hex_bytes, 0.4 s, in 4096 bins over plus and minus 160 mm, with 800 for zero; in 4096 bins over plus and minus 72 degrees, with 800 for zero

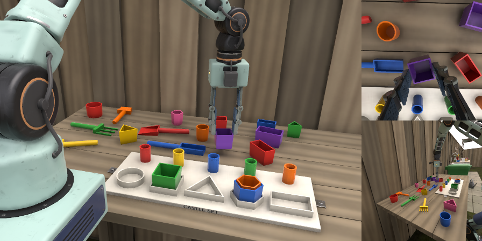R 125 354 802, 0 100 0, 100 0 3, 46. Base. Camera 1202, 0 39 92, 100 -1 0

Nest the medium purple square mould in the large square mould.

64367A57E80B806883B4D800800800
